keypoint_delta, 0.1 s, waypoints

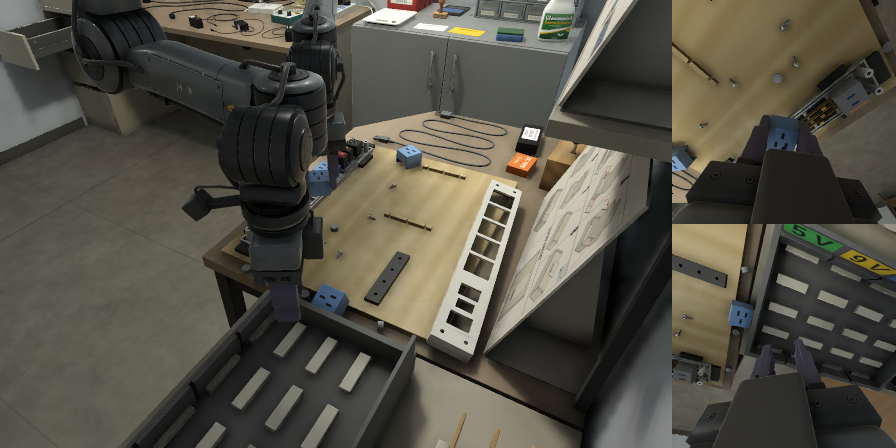R -68 407 364, 0 100 0, -1 0 -100, 31. L -43 447 679, 0 100 0, -99 0 -10, 39. Base. Camera 531, -2 63 78, 100 3 0

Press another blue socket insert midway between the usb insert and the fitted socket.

R500500500500500501500500501 L481501511520499475480499524 B500500500
